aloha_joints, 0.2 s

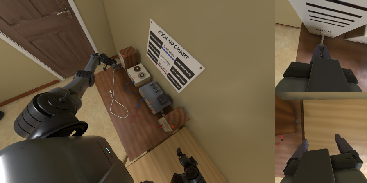R joints -27 -8 7 131 2 -83 -12, 338 -268 141, 34 0 -94, 1 -100 0, 94. L joints 23 41 34 28 -56 -37 -9, 471 677 58, 47 -9 -88, -19 -98 0, 12. Torso joints 595. Base. Head 49 66. Camera 200 45 865, 27 31 -91, 75 -66 0
[0.399, 0.724, 0.585, 0.494, -0.973, -0.654, -0.156, 0.13, -0.478, -0.136, 0.117, 2.292, 0.027, -1.455, -0.213, 1.00, 0.595, 0.000, 0.000, 0.000, 0.852, 1.149]

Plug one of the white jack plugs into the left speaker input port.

[0.424, 0.722, 0.571, 0.475, -0.953, -0.659, -0.169, 0.00, -0.477, -0.137, 0.117, 2.292, 0.027, -1.456, -0.214, 1.00, 0.595, 0.000, 0.000, 0.000, 0.850, 1.149]
